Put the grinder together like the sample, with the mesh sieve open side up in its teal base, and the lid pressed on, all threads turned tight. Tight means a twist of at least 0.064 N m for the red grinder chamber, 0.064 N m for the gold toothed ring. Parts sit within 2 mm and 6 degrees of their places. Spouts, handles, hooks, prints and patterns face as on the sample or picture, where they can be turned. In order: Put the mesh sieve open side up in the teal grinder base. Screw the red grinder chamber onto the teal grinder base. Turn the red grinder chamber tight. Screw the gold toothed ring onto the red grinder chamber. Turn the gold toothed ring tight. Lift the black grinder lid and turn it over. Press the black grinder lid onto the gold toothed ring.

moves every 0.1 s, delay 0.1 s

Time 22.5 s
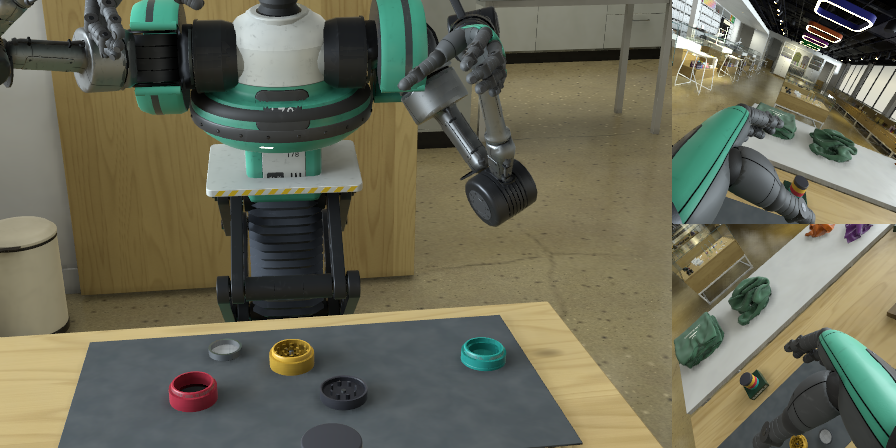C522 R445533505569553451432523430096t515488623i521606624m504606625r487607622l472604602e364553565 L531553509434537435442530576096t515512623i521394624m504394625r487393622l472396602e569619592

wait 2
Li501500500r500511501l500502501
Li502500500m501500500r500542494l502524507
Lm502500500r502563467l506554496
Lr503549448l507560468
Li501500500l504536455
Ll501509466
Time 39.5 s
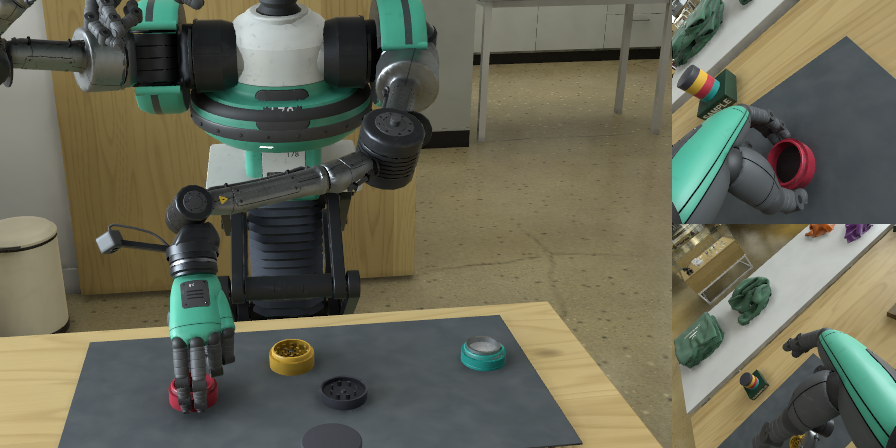C522 R445533505569553451432523430096t515488623i524605624m506606625r490540566l478539560e364553565 L454643477500600499479500598058t515490625i524419625m506417625r490460566l478461559e518588552

Lt500499500i500501500m500501500
Lt501489499i499504500m500503499r500500499l501500499
L501497501501497500500t501480498i499508499m500507498r500500497l501500497
L503494501501492500500t501478497i499510499m500510498e496490498
L509489502500486500500t501477496i499513498m500512497r500500497l500500497e500487496
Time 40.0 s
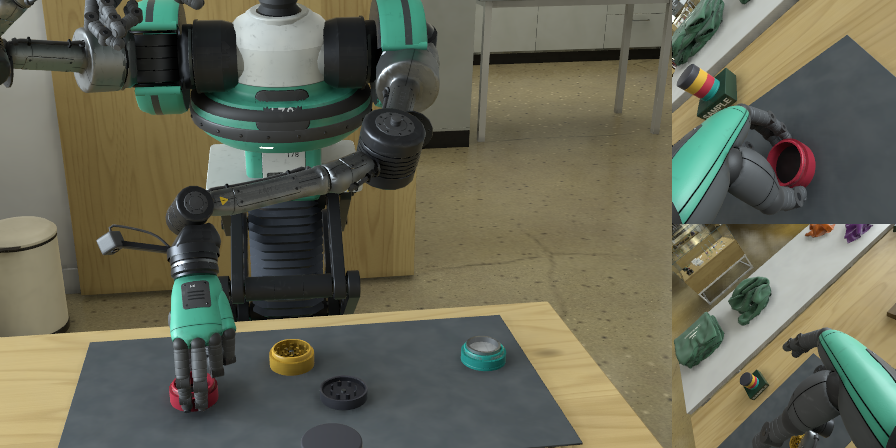C522 R445533505569553451432523430096t515488623i524605624m506606625r490540566l478539560e364553565 L454643477500600500478500598053t515489624i524421625m506420625r490460564l479461558e518588552

L519485504499483500500r500500497e507488495
L528485507500481500500l500499498e517489494
L536485508500480500500r500500497l501499498e522490495
L540488509500480499500e525495496
L540489509500481500500r500499497l500499498e525498498
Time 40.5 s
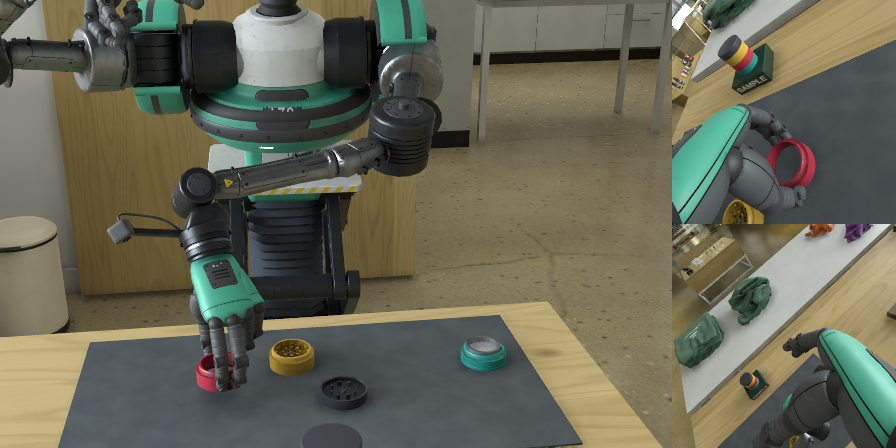C522 R445533505569553451432523430096t515488623i524605624m506606625r490540566l478539560e364553565 L464637479499600500451500587052t515488624i524421625m507420625r490460560l479460554e524582549

L540492510501481500500e525501499
L541492509501480500500e524501501
L541494510501480499500t502477497r499499499l500499499e523502502
L541495510500480500500e523502503
L541496510500480500500e523502503
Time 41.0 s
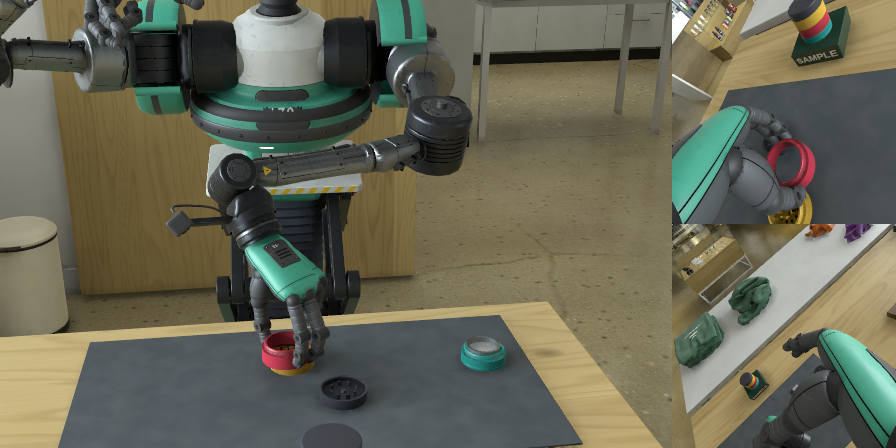C522 R445533505569553451432523430096t515488623i524605624m506606625r490540566l478539560e364553565 L485633484500600500424500565052t515488624i524421625m507420625r490459557l479459552e537582549

L542496509500480500500r500499499e524495502
L541496509501481499500e524488502
L541496509501481499500e524483502
L541497510501480500500e523482503
L542499510500480500500e524482504
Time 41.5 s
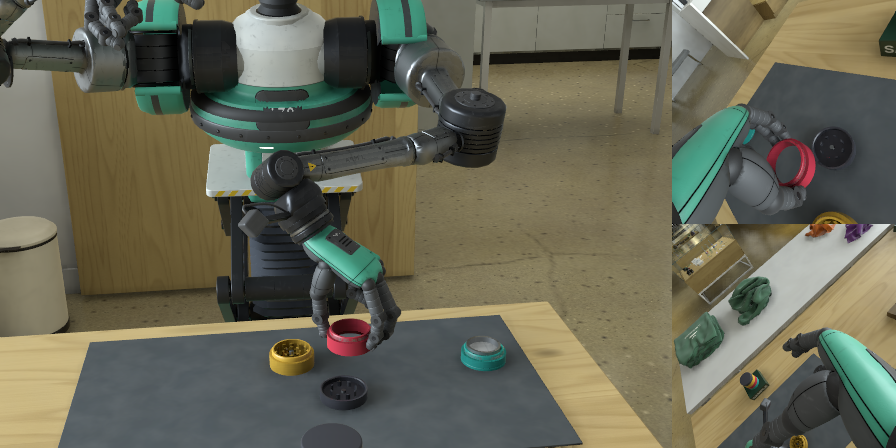C522 R445533505569553451432523430096t515488623i524605624m506606625r490540566l478539560e364553565 L505631489500600500407500536052t515488624i524421625m507420625r490458556l478458551e549579551

L541499510500480500500e522482505
L541500510501481500500e521483505
L540499509501481500500e520483506
L540500509501481500500e519483507
L541501509500480500500e517483507
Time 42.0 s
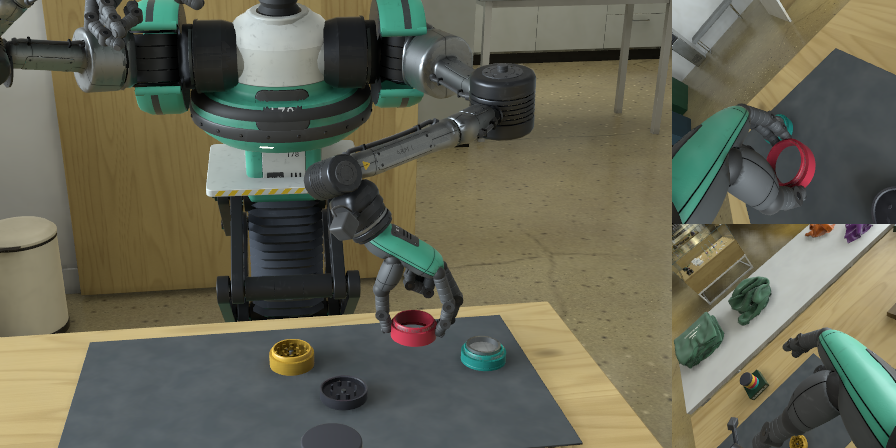C522 R445533505569553451432523430096t515488623i524605624m506606625r490540566l478539560e364553565 L526631495500600500400500502052t515488624i524421625m507420625r490458556l478458551e561570554

L541503510500480500500e516483508
L538505509500480500500e513487507
L533506508500481500500e510495505
L523508506501483500500e505504502
L513507503501486500500e500506499
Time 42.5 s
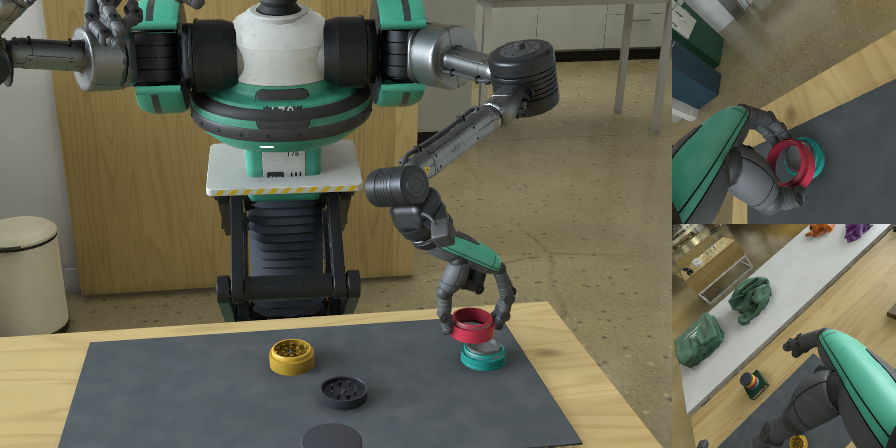C522 R445533505569553450432523430096t515488623i524605624m506606625r490540566l478539560e364553565 L545633499500600499405499467052t515488624i524421625m507420625r490458556l478458551e568563558

L505504501500491499500
L502502501500496499500
L500500501
hold
hold
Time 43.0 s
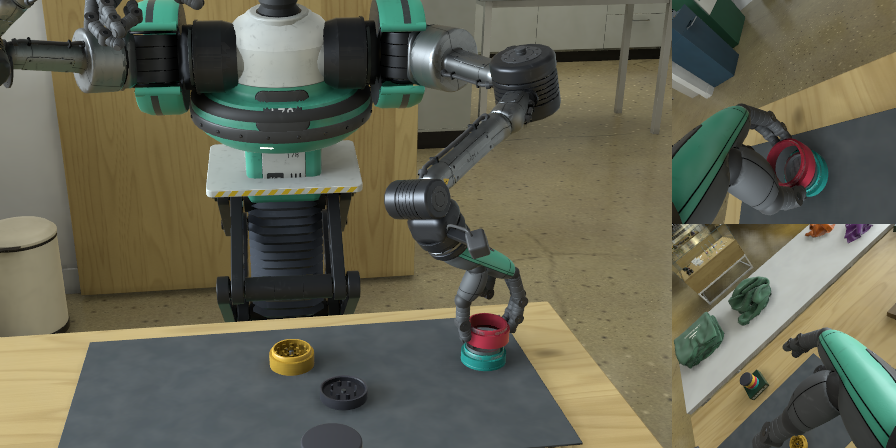C522 R445533505569553451432523430096t515488623i524605624m506606625r490540566l478539560e364553565 L549635500500600500411500454052t515488624i524421625m507420625r490458556l478458551e569565558

hold
L499502499
L498504498
L498506498
L499507498
L499506499
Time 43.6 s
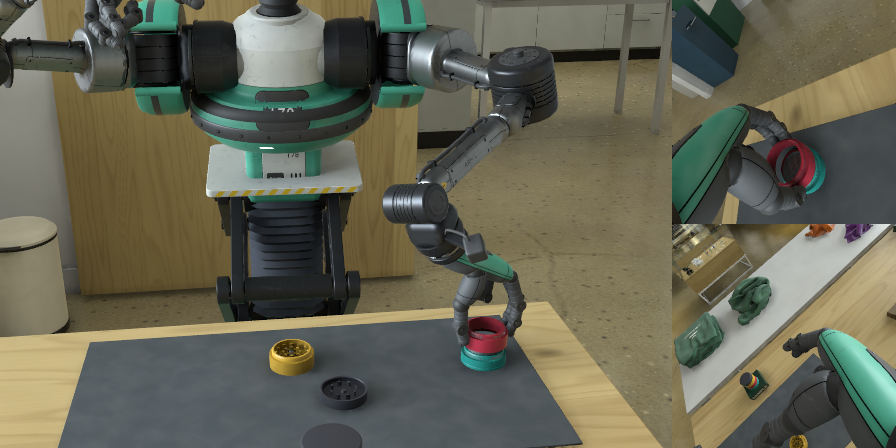C522 R445533505569553451432523430096t515488623i524605624m506606625r490540566l478539560e364553565 L548637499500600500411500455052t515488624i524421625m507420625r490458556l478458551e567566557

L499504499500504500500
L500502499500522500500
L501502499500543501500e522488514
L501502499500555501500
L500503499500558500500
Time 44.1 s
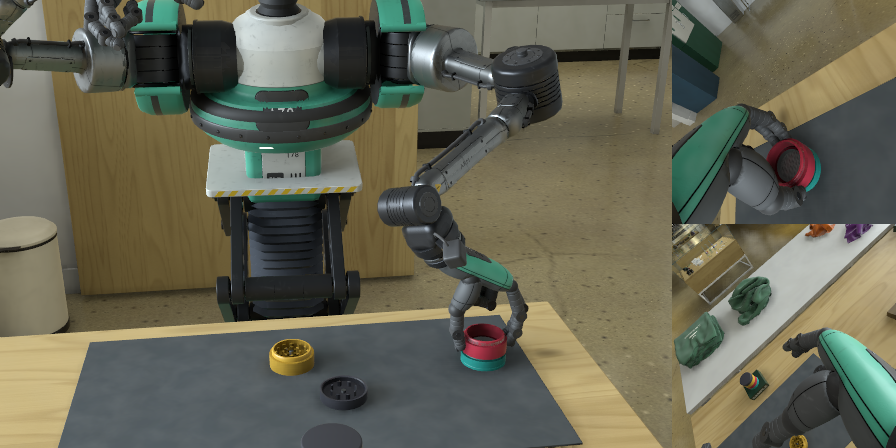C522 R445533505569553451432523430096t515488623i524605624m506606625r490540566l478539560e364553565 L548639499500600500402500482052t515488624i524422625m506420625r490458556l478458551e571565559

L500504499500559500500e534489529
L499504499501559500500e534490533
L499504500501558500500t504477496e533494537
L499504500501558500500e530499538
L498504500501559501500e526500537
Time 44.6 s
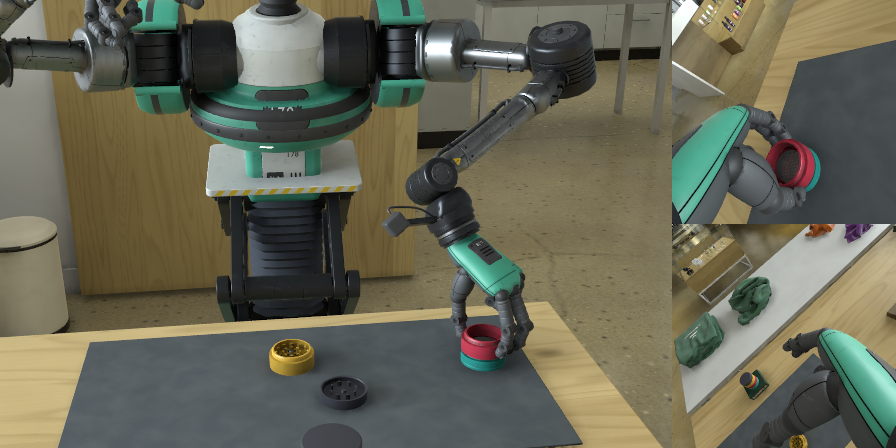C522 R445533505569552451433523430096t515488623i524605624m506606625r490540566l478539560e364553565 L548639498500600500433500574052t514489624i524422625m506421625r490458556l478458551e587559574

L498505500501557501500e520500531
L498504500500550501500e512499521
L498505501500542501500
L498505501501537501500t503476497m500509499
L498505501501534501500
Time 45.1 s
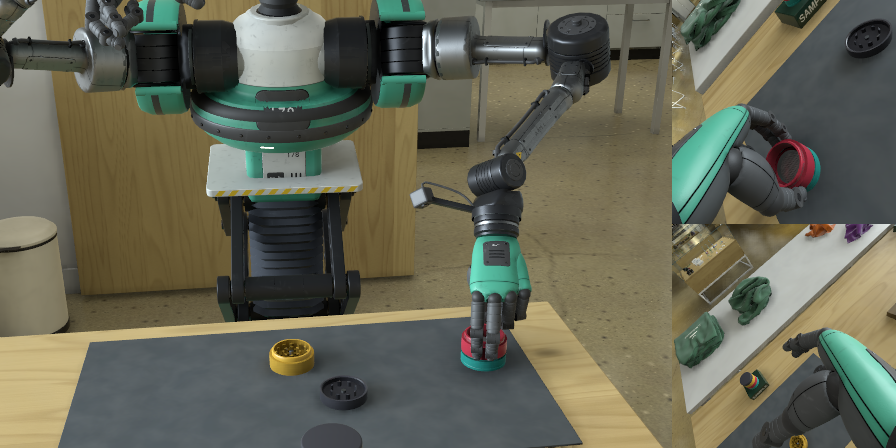C522 R446533505569552451432523430096t515488623i524605624m506606625r490540566l478539560e364553565 L548639498501600500517500598052t515490624i524423625m506421624r490458556l478458551e596558588

L498504500501533501500e500509499
L499504500501533501500e500519498
L499504500501534501500e498525495
L499504501501540501500e494529489
L498504501501546501500e488525481
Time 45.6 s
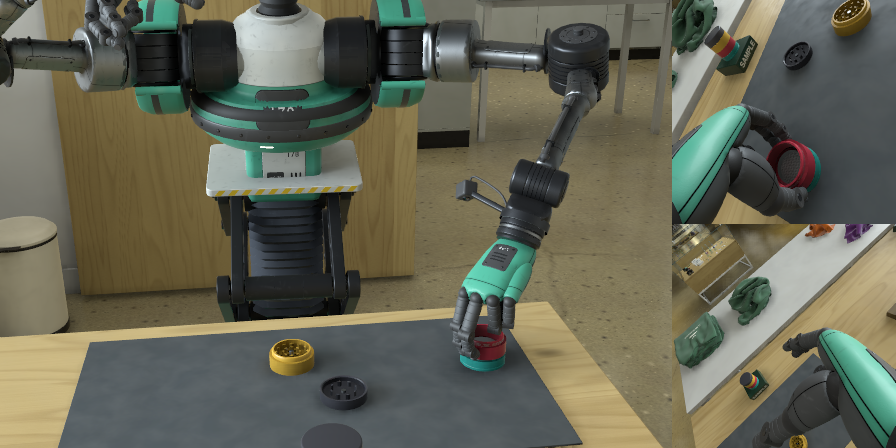C522 R445533505569553450432523430096t515488623i524605624m506606625r490540566l478539560e364553565 L548639498501600500569500573052t516490624i524424625m506422625r490458556l478458551e596564587

L498504501501551501500t500475497i499509499e480519470
L499503501501555501500e472513462
L499503501501558501500
L499503501501559501500
L500503501501559500500e451503456
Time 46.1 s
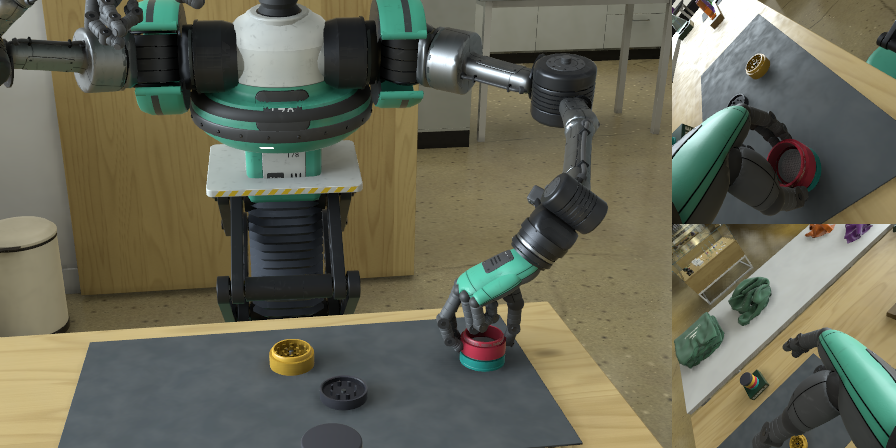C522 R445533505569553450432523430096t515488623i524605624m506606625r490540566l478539560e364553565 L547639499500600499600500492052t517490624i524423625m506422625r490458556l478458551e585572573

L500503501501558500500
L500502500501542499500
L499503500502520500500
Lt498476496i498511498
L499503501501501500500
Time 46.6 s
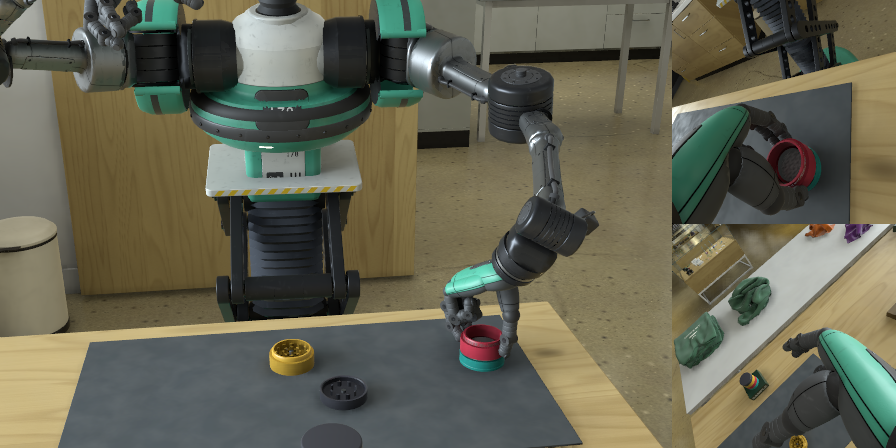C522 R445533505569553450432523430096t515488623i524605624m506606625r490540566l478539560e364553565 L547639499500600499565500424052t517489624i524422625m506421625r490458556l478458551e567573557

hold
hold
L499502500t499478498i499510499m500508499
L499501500t500490500i500504500m500504500
L499500500t500501500i500499500m499500500
L498500500500496500500m500499500
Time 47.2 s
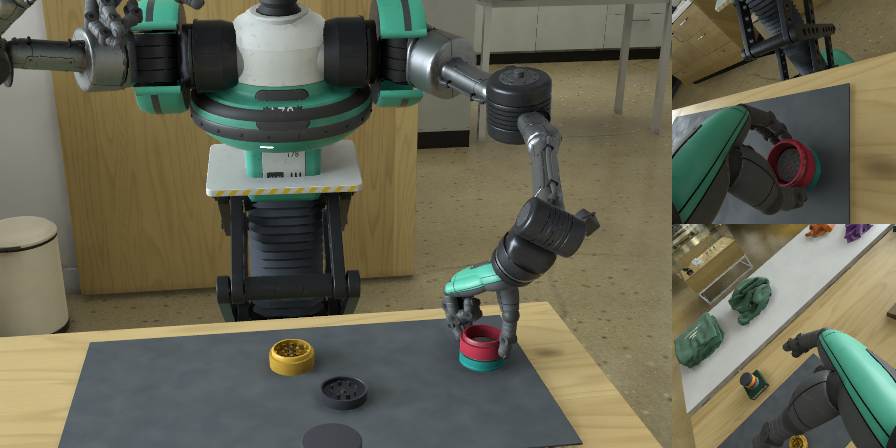C522 R445533505569553450432523430096t515488623i524605624m506606625r490540566l478539560e364553565 L547639499500600500565500424054t516490625i524422625m506421625r490458556l478458551e567573557

L499500500500477500500t500501500i499498500m500498500e519496511
L499500500500457500500t500501500i500498500m500498500
L500500501500445500500t500503500i500497500m500496500
L500499502499441500500t500508500i500489500m500490500r500500503l501502503e549495543
L500499501499440501500t500509500i500487500m500488500r500501504l500501503
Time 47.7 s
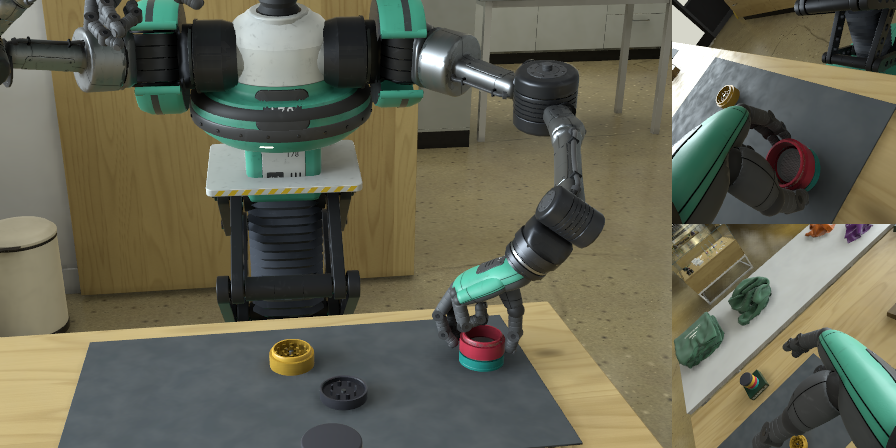C522 R445533505569553451432523430096t515488623i524605624m506606625r490540566l478539560e364553565 L547639499501600500596499472062t516494624i524418625m506417625r490458556l478458551e578573565

L499499501499442501500t499506500r500502507l500502505
L499499501499446501500t499502500l500501503e528489539
L499499500499450500500r500499503l500500503
L500499500499454500500t500499500r500500502l500500502e513483522
L500499500499459501500r500500502
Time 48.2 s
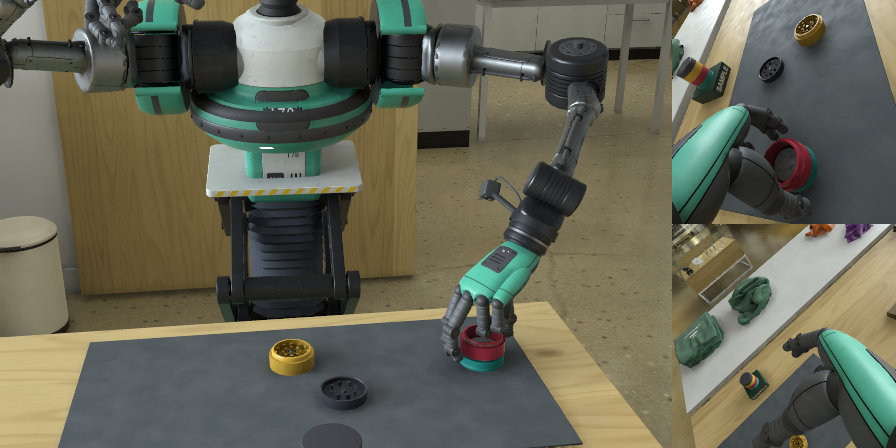C522 R445533505569553451432523430096t515488623i524605624m506606625r490540566l478539560e364553565 L548639499501600500579499562080t515501624i524406625m506406625r490459564l478460557e595568586

L500499500499463501500
L499500500500464500500l501500501e502490504
L500499500500464500500
L500498499500463500500
L501498499499460500500l500501501
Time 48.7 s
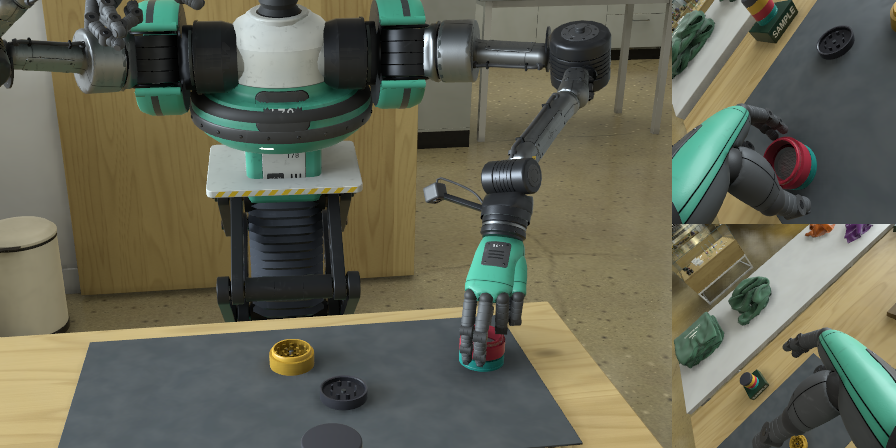C522 R445533505569553451432523430096t515488623i524605624m506606625r490540566l478539560e364553565 L547639499500600501526499597079t515501624i524406625m506406625r490459566l479460559e597562590

L500499498499454499500e490501481
L501499498499448499500
L501498498499444500500e478500465
L501500499499442500500
L501499499500441499500e467504458
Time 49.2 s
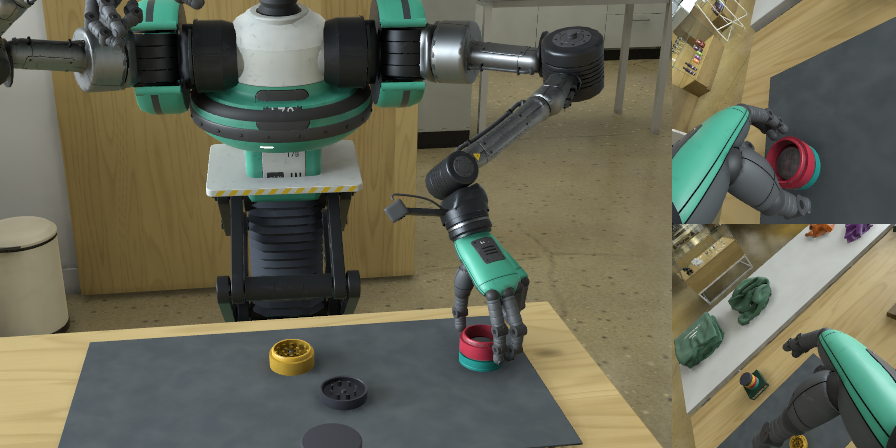C522 R445533505569553450432523430096t515488623i524605624m506606625r490540566l478539560e364553565 L548639499499600500444500583079t515501624i524406625m506406625r490459566l478461560e592563581

L500500500501441499500
L500499500501441499500e462509464
L500500500501441500500t500497500i500503500m500503500
L500499501501441500500i500502500m500501500
L500501501501446500500t500490501i500505501m500505500r500500499l501499498e469513480
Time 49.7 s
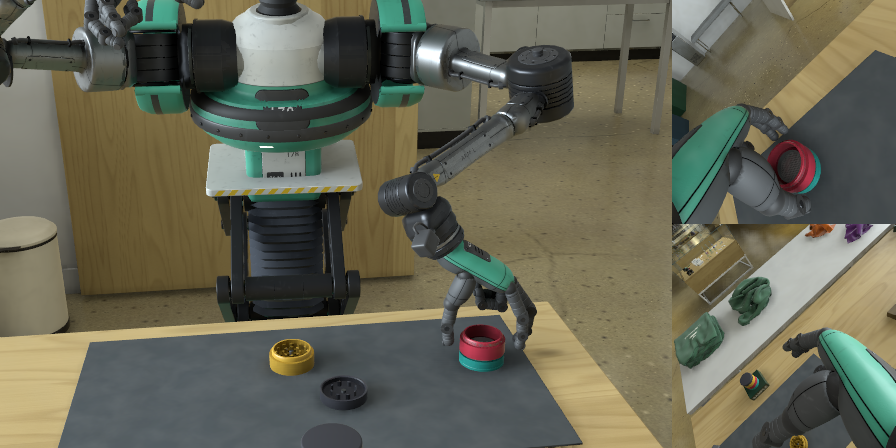C522 R445533505569553450432523430096t515488623i524605624m506606625r490540566l478539560e364553565 L548638498500600499400499494076t515499624i524408625m506407625r490459566l478461560e575566562

L500500500500465499500t500499500i500501500m500501500r500501500l501500500
L500499500500486500500t500493500i500505500m500504500r500500499l500500499
L500499501t500502500i500500499m500501500r500500501l500500501
L500499501500500500500t500502500i500499500
Lm500499500
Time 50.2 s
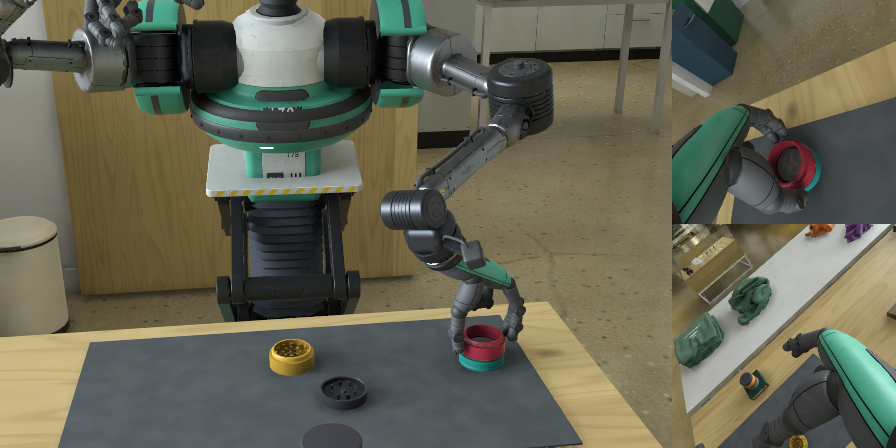C522 R445533505569553451432523430096t515488623i524605624m506606625r490540566l478539560e364553565 L548638499500600500411500454067t515494625i524411625m506411625r490460566l479461559e567570557

hold
Lt500500499i500503500m500503500
Lt500494500i500509500m500509500
Lt500489500i500512500m500512500
Lt500488500i500512500m500511500
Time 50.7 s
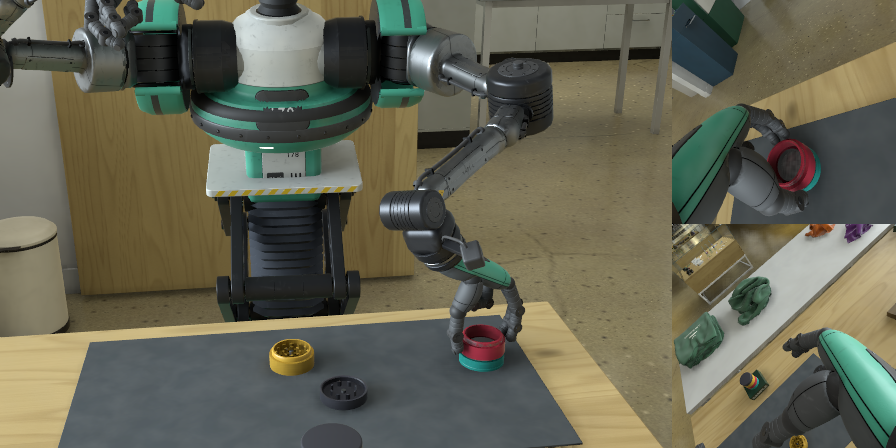C522 R445533505569553451432523430096t515488623i524605624m506606625r490540566l478539560e364553565 L548638498500600500411500454061t515492625i524416626m506417625r490459566l479461560e567570557

Lt500496500i500505500m501500500
Li500501500m500502499
Lt501488499i499504499m500506498r500500497l500500498
Lt501479497i499509498m500511497l501500497
L500500500t501479497i499510499r500500497
Lt501477497i499512499m500513498r500500497l501499497
L500501500500504500500r500500497
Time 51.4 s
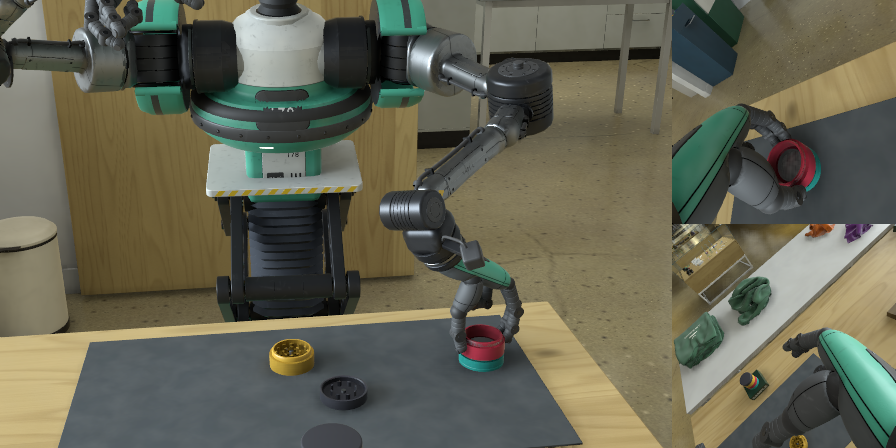C522 R445533505569553451432523430096t515488623i524605624m506606625r490540566l478539560e364553565 L548639498500600500411500454053t515488625i524421625m506420625r490460563l479461557e567570557

L500502500500523500500r500500497l500500498
L500503499501544500500t502478496m500513497r500500497l500500498
L500504499501557500500e531486521
L500505500501560500500r500499497l500499498e535486526
L500505500500560501500e536488531
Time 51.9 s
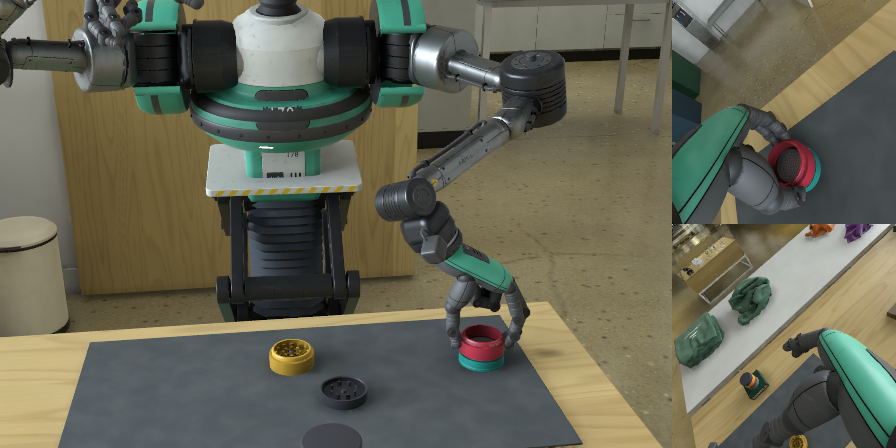C522 R445533505569552451432523430096t515488623i524605624m506606625r490540566l478539560e364553565 L548639498500600500400500503052t514489624i524422626m506420625r490460559l479460553e574567562

L499506500501560501500e536493536
L499506500501561500500i499510499m500511498r499499499l500499499e534495539
L499506500501561500500e531498540
L499506501501561501500e526499538
L499507501501559501500e518496530
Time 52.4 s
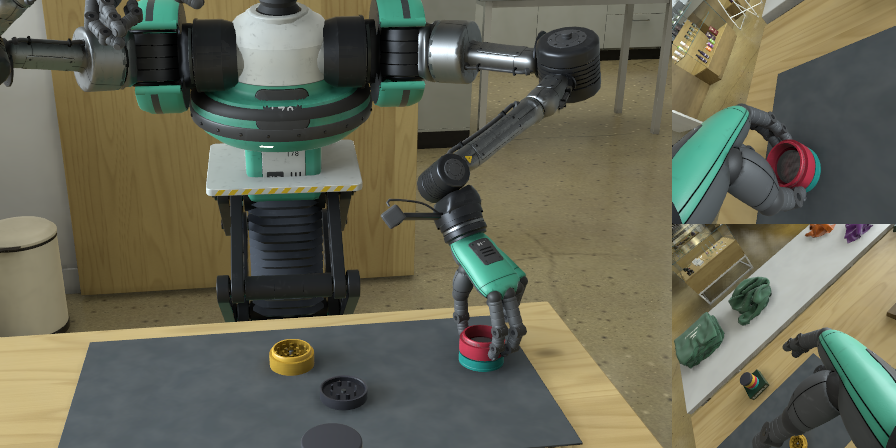C522 R445533505569552450432523430096t515488623i524605624m506606625r490540566l478539560e364553565 L547639498501600500453500588052t515489624i524423626m506421625r490458556l478458552e591563579

L499507502501550501500e511495520
L500507502501541501500e505496510
L500507502501536501500e502499504
L500507501501535501500
L500507501501534501500
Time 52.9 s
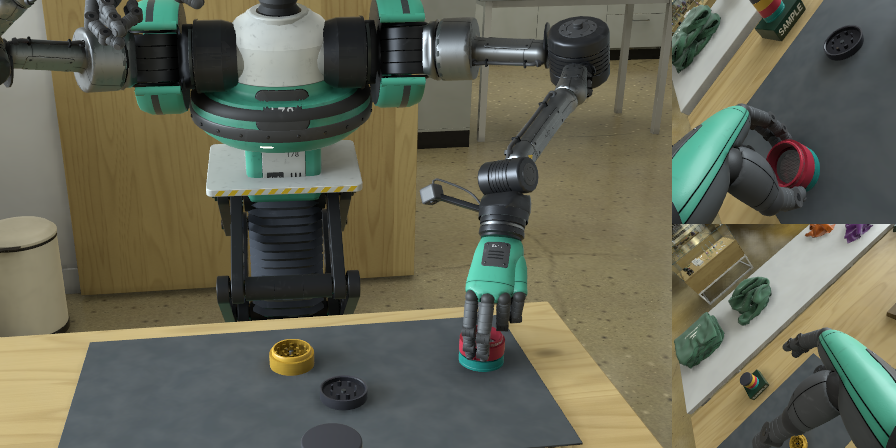C522 R445533505569552450432523430096t515488623i524605624m506606625r490540566l478539560e364553565 L547639498500600500533500594052t515489624i524423626m506421625r490458556l478458551e596560588

L499507501500534501500e498519495
L499507501500534500500e497526494
L500506501501541500500e492529487
L500506501501549500500
L500507501501556501500
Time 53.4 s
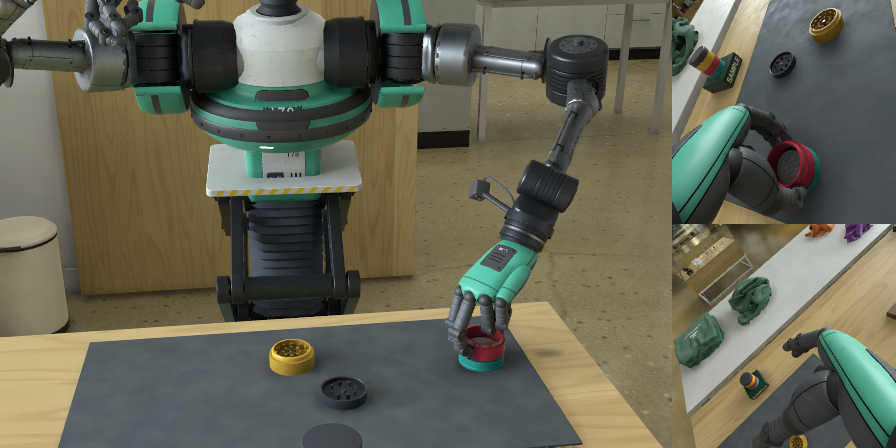C522 R445533505569552450432523430096t515488623i524605624m506606625r490540566l478539560e364553565 L547639498501600500581499558052t516490624i524423626m506422625r490458556l478458551e595568586

L501506501501559501500
L501506501502560501500e458509454
L501506501502560500500t501478498i499508499m500508499r500499499e452505454
L501504500501544500500t500490500i499504500m500504500r500499500e462502467
L500503500501521500500t500501500i499500500m500501500r500501500
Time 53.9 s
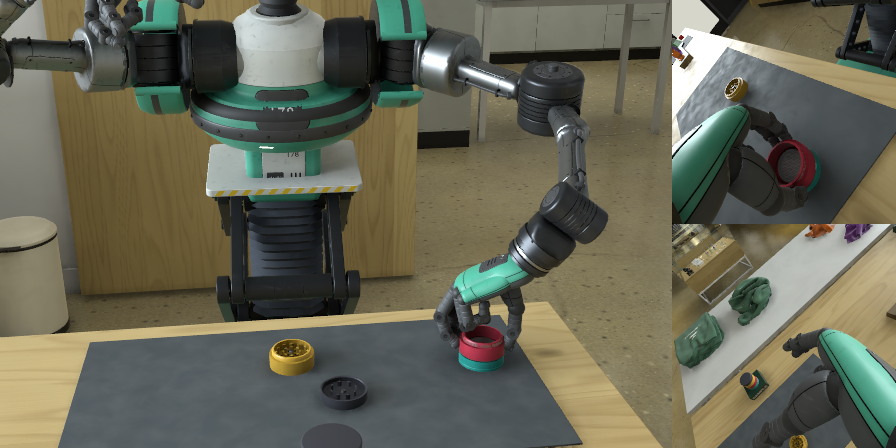C522 R445533505569552450432523430096t515488623i524605624m506606625r490540566l478539560e364553565 L547639499500600499593500463052t517490624i524423626m506422625r490458556l478458551e579574566

L501501500t499501500i500499500m500499500r500501500
Lt499501500i500499500m500498500
L500500500500484499500t499502500i500498500m500498500
L499500500500461499500t500503500i500497500m500497500
L500499501499445500500t499508500i500488500m500490500r500501502l501502502e544495542
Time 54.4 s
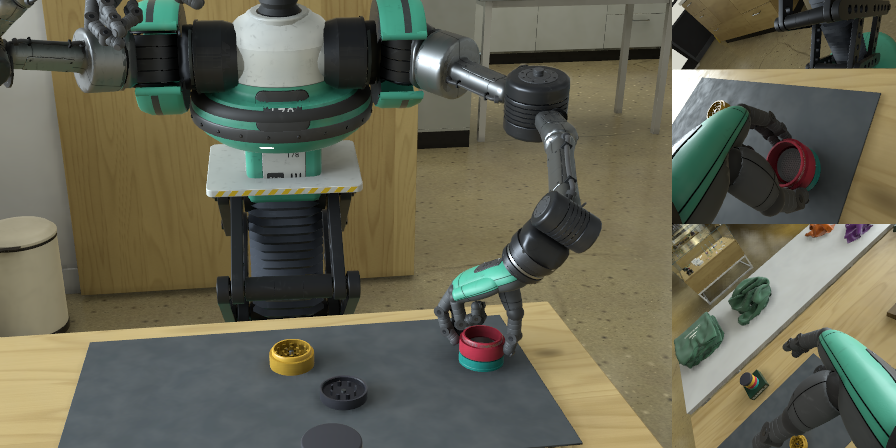C522 R445533505569553451432523430096t515488623i524605624m506606625r490540566l478539560e364553565 L547640499500600500588500452058t516493624i524420626m506419625r490459556l478458551e575574563

L500499502499440501500t499509500i500486499m500487500r500501506l501503503
L499499502499442501500t499505500i500490499r500501505l500502506
L499500501499444500500e527489538
L499499499499449500500i500499500r500500502l501500503
L499499500499455501500r500500502l501500502
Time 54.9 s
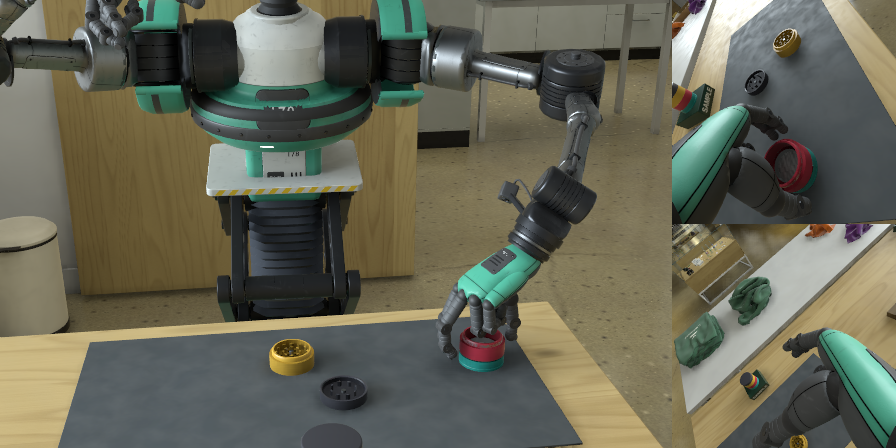C522 R446533505569553450432523430096t515488623i524605624m506606625r490540566l478539560e364553565 L548640499501600501589498545080t515501624i524406625m506406625r490460562l478461557e593571584

L499499500499460501500r500500502
L499499500499462500500r500500502l500500501
L500499500499462500500r500500502l500500501
L500499499499460500500r500500502
L501499499499457500500
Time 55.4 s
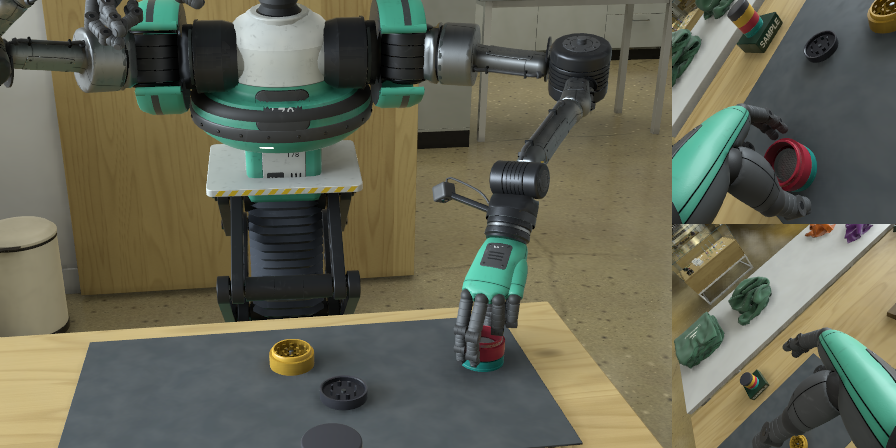C522 R445533505569553451432523430096t515488623i524605624m506606625r490540566l478539560e364553565 L547639499500600500537499593080t515501624i524406625m506406625r490460565l479461559e597567591

L500498498499451500500
L501499498499446500500e486505474
L500498498499442499500
L501499499500440499500e472504458
L500499499500440499500
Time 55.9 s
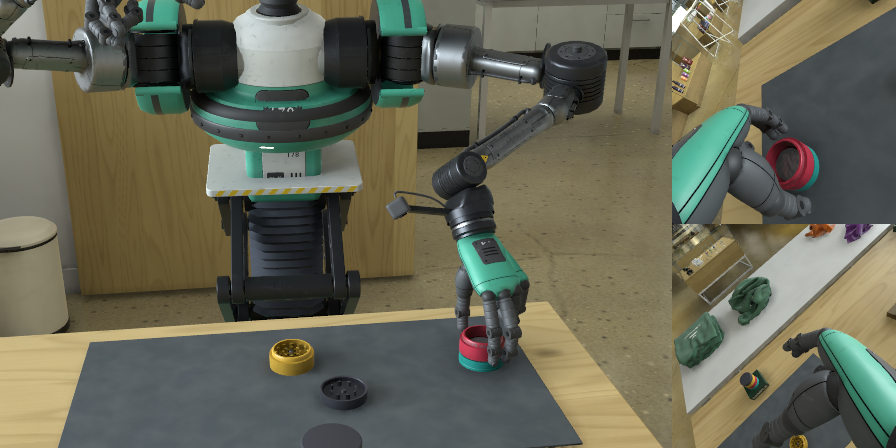C522 R446533505569553450432523430096t515488623i524605624m506606625r490540566l478539560e364553565 L547639498499600500454500589080t515501624i524406625m506406625r490460566l479461560e593569582

L501499499500440499500
L500500500501440500500e462511464
L500500501501440500500t500496500i500504500m500504500
L500500501501440500500t500494500i500506500m500505500e461505471
L499501501501445500500t500497500i500502500m500501500e465496476
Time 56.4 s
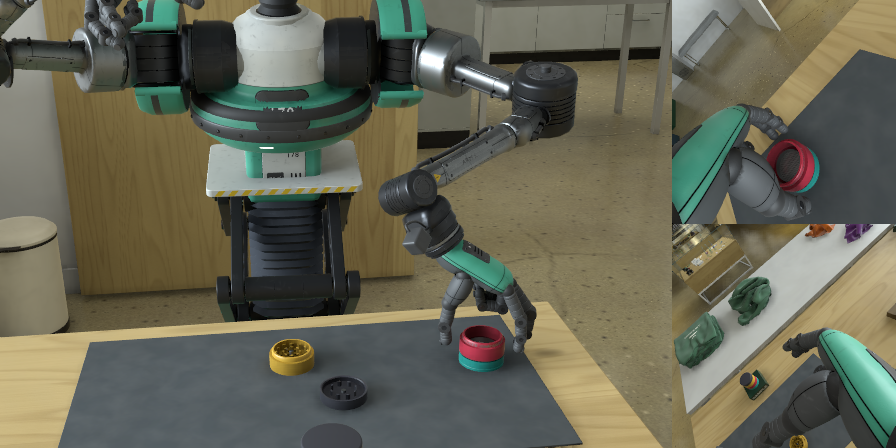C522 R445533505569553450432523430096t515488623i524605624m506606625r490540566l478539560e364553565 L547639498499600499400500505078t515500624i524407625m506407625r490460566l479461560e576574564

L500499500501465499500t500492500i500504500m500504500r500500499l500500499
Lt500499500i500501500m500502500r500499500l501500500
Lr500500501
L500499501r500500501
Lt500496500i500504500m500503500
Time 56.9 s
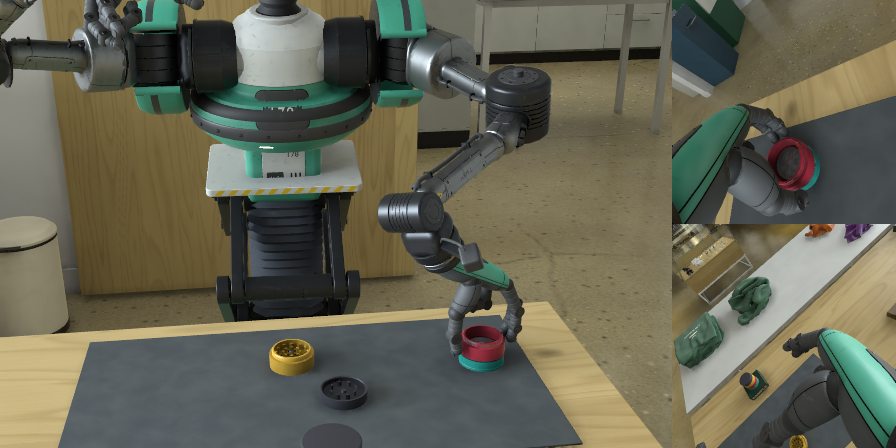C522 R445533505569553451432523430096t515488623i524605624m506606625r490540566l478539560e364553565 L547639498500600500411501454068t515494624i524411625m506411625r490460566l479461559e566573557

L500499500t500490500i500510500m500509500e501494500
L501499501t500488500i500513500m500512500e502492500
L502500501t500499500i500501500m500501500e502493501
L501501501500505500500t500493500i499501500m500500499r500500499l500500499e503494501
L501502500500525500500t501483498i499504500m500503499r500500497l500500498e513491507
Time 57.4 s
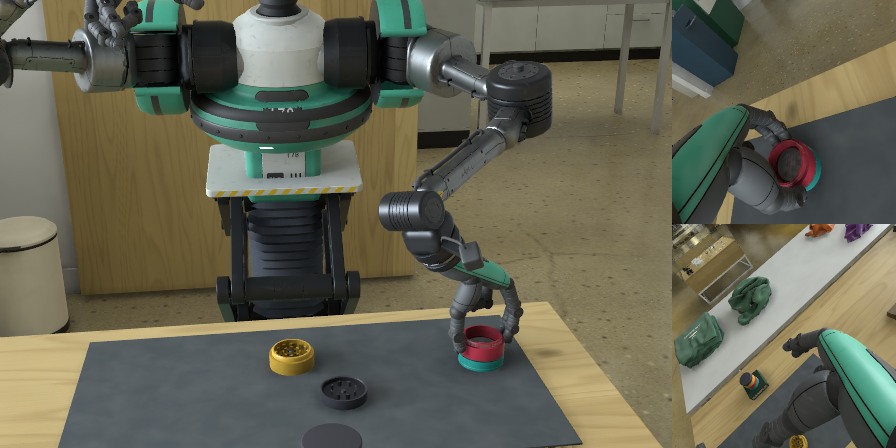C522 R445533505569553451432523430096t515488623i524605624m506606625r490540566l478539560e364553565 L548639499500600500411500454055t515490624i524420625m506419625r490460566l479461560e567571557

L501503500500546500500t501478497i499510499m500509498l500500497
L501502500501558500500r500500497
L501503500501560500500t502478496i499513498m500512498r500500497l501499497
L501504500501560500500i499512499r500500497
L500505500500560501500r500500497l501499498e536493537
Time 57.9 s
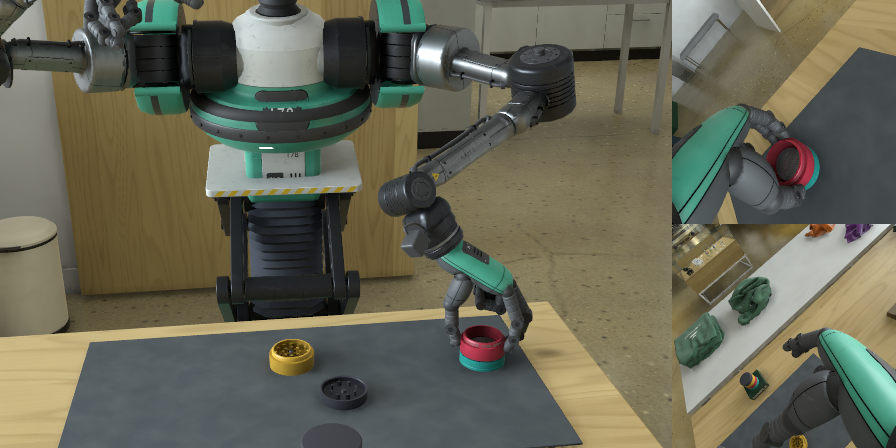C522 R445533505569552451433523430096t515488623i524605624m506606625r490540566l478539560e364553565 L547639498500600500403500526053t515487624i523420625m506419625r490460562l479461556e578566565

L499505500500560501500m500510498r500500497l500500498e534494540
L499505500501560500500e530497540
L499506500501558500500m500509499r500499498l500500498e524499536
L499506500501556500500e518498530
L499506501501549501500e511498520
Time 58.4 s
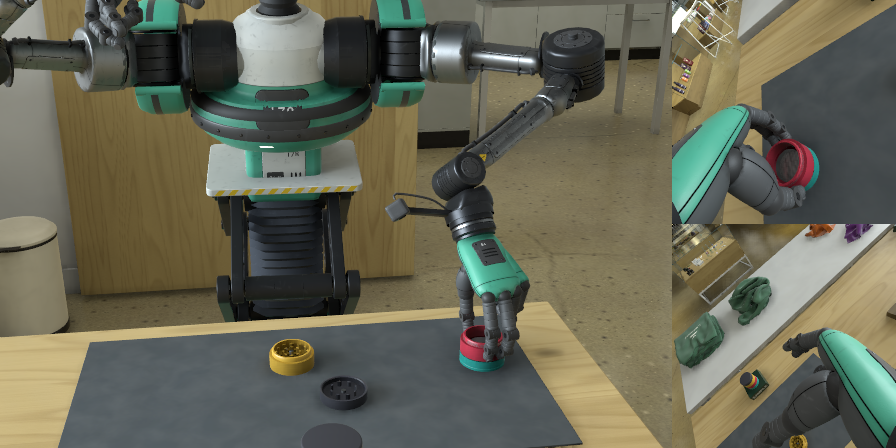C522 R445533505569552450432523430096t515488623i524605624m506606625r490540566l478539560e364553565 L547639498501600501473500596052t514488624i523421625m506420624r490460558l479460553e594563583

L499506501501541501500t504476497i500509499r499499499l500499499e505498510
L499506500501537501500
L499506500501536501500
L499506500500535501500r500499499l500499499
L499506500500534501500
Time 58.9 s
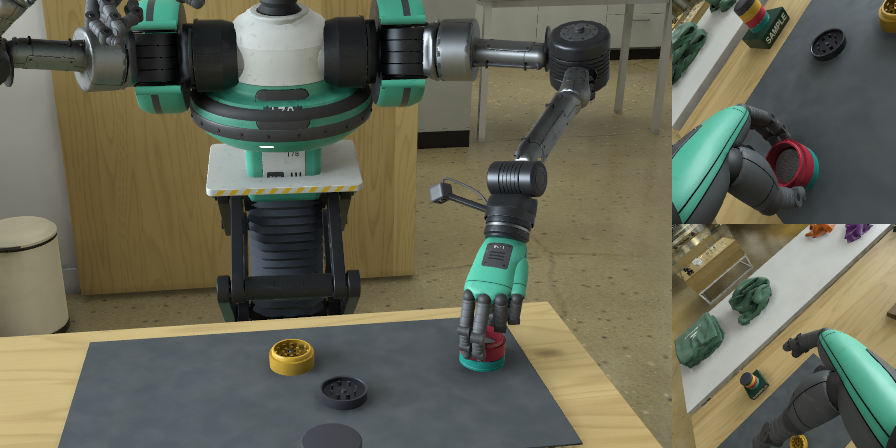C522 R446533505569552450432523430096t515488623i524605624m506606625r490540566l478539560e364553565 L547639498501600500544499590052t514489624i524422625m506421624r490458557l478459551e596562589

L499506500501536500500e495520491
L498505500501543500500e490527484
L498506501501550501500e484525476
L499506501501556502500e475517464
L499505501501559501500e466512456
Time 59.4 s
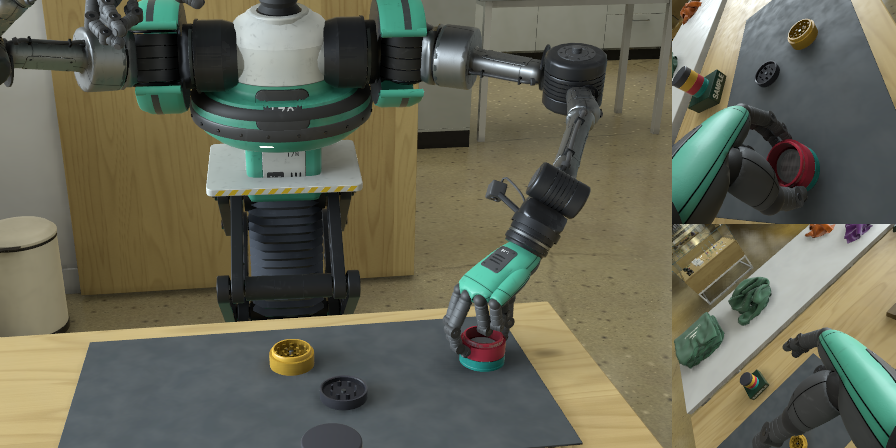C522 R445533505569553450432523430096t515488623i524605624m506606625r490540566l478539560e364553565 L548639498501600500591499541053t516490624i524422625m506421624r490458556l478458551e593570583

L499505500501561501500e457510453
L499505500501559500500t501478497i499507499m500506499r500499500e452507455
L499503501501542500500t499491500i499503500m500502500e464504469
L499501501501520500500t499500500i499500500m500499500r500501500
L499501501t499501500i500499500r500501500
